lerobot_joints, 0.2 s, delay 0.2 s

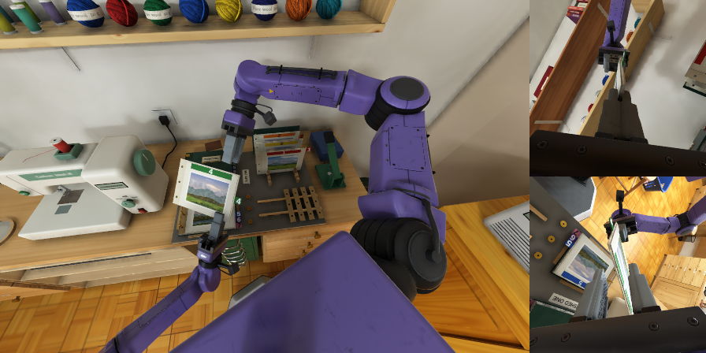R joints 115 50 69 95 -1 -100 36, 453 -132 1048, -39 56 -73, -39 62 68, 30. L joints 24 34 96 104 70 -73 -95, 369 -36 924, 47 -57 67, 40 -54 -74, 4. Torso joints 717. Base. Head -31 54. Camera 114 -38 1424, 50 -31 -81, -52 -85 0
{"right_j1.pos": 114.8, "right_j2.pos": 50.0, "right_j3.pos": 68.8, "right_j4.pos": 94.8, "right_j5.pos": -0.8, "right_j6.pos": -99.7, "right_j7.pos": 35.7, "right_grip.pos": 32, "left_j1.pos": 24.2, "left_j2.pos": 34.1, "left_j3.pos": 96.4, "left_j4.pos": 103.7, "left_j5.pos": 70.2, "left_j6.pos": -73.4, "left_j7.pos": -95.2, "left_grip.pos": 4, "t1.pos": 717.1, "forward.pos": 0.0, "left.pos": 0.0, "turn_left.pos": 0.0, "pan.pos": -31.3, "tilt.pos": 53.8}

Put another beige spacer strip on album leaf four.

{"right_j1.pos": 124.5, "right_j2.pos": 60.7, "right_j3.pos": 61.3, "right_j4.pos": 107.7, "right_j5.pos": -15.2, "right_j6.pos": -94.3, "right_j7.pos": 51.5, "right_grip.pos": 28, "left_j1.pos": 16.5, "left_j2.pos": 35.9, "left_j3.pos": 100.6, "left_j4.pos": 112.6, "left_j5.pos": 84.8, "left_j6.pos": -59.4, "left_j7.pos": -120.1, "left_grip.pos": 0, "t1.pos": 717.1, "forward.pos": 0.0, "left.pos": 0.0, "turn_left.pos": 0.0, "pan.pos": -31.2, "tilt.pos": 53.8}
